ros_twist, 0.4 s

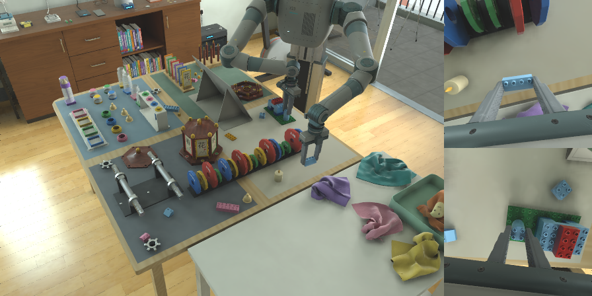R 413 67 845, 0 0 -100, -58 -82 0, 30. L 760 304 852, 0 0 -100, -79 61 0, 63. Base. Camera 2126 556 2024, -68 -36 -64, -46 89 0

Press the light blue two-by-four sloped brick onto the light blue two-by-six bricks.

right_twist: {linear: {x: 0.001, y: 0.001, z: 0.001}, angular: {x: 0.00, y: 0.00, z: 0.00}}
right_gripper: {position: 0.045}
left_twist: {linear: {x: -0.016, y: -0.012, z: 0.034}, angular: {x: 0.00, y: 0.00, z: -0.13}}
left_gripper: {position: 0.053}
cmd_vel: {linear: {x: 0.000, y: 0.000}, angular: {z: 0.000}}
